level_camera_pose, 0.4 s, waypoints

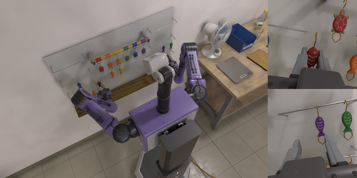R 154 1169 1149, -44 -26 86, 89 0 46, 52. L -360 1132 886, -44 -26 86, 89 0 45, 23. Base. Camera 1445, -7 81 58, 100 9 0
R539792537456474586589500546052 L410783471456474586589500545023 B500500500

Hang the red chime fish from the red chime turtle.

R544792540456474586589500546052 L410783471456474586589500545018
